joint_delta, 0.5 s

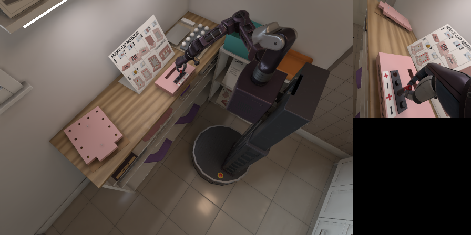R joints 88 52 -106 113 58 -43 39, 493 -111 895, 0 -1 -100, 80 60 0, 3, tips 14 27 104, 15 49 106, 5 38 53, -9 36 47, -19 36 43. Torso joints 652. Base. Camera 59 532 1817, 27 -34 -90, -83 -55 -4

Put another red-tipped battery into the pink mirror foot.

R492493498493487497504497t503514496i501485494m500500500r500500500l500500500 B500500500
